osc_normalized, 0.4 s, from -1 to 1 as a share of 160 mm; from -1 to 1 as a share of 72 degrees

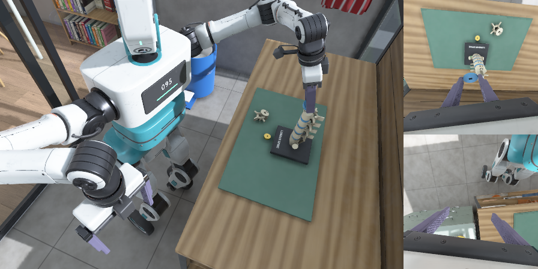R 346 -371 280, 0 0 -100, 0 100 0, 128. L 535 245 294, 28 13 -95, -45 89 -1, 45. Base. Camera 600 -444 889, -35 50 -79, 80 60 2

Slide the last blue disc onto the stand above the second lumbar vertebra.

[0.000, 0.000, 0.000, 0.000, 0.000, 0.000, -1.00, 0.018, 0.260, 0.035, 0.001, -0.002, -0.136, 0.41, 0.000, 0.000, 0.000]
